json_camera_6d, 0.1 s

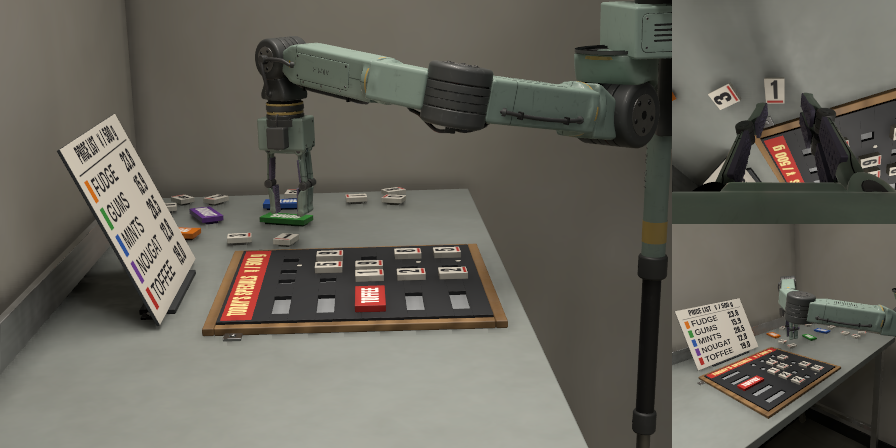R -79 -36 1907, 4 97 23, 93 4 -36, 42. Base. Camera 485, -4 -97 -23
{"arm": {"position": [-0.079, -0.036, 1.907], "rotation": [0.358, -0.227, 0.905, 0.933, 0.045, -0.358], "gripper": 0.042}, "base": [0.000, 0.000, 0.000]}

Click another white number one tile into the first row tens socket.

{"arm": {"position": [-0.078, -0.037, 1.906], "rotation": [0.358, -0.229, 0.905, 0.933, 0.047, -0.358], "gripper": 0.042}, "base": [0.009, -0.015, 0.000]}
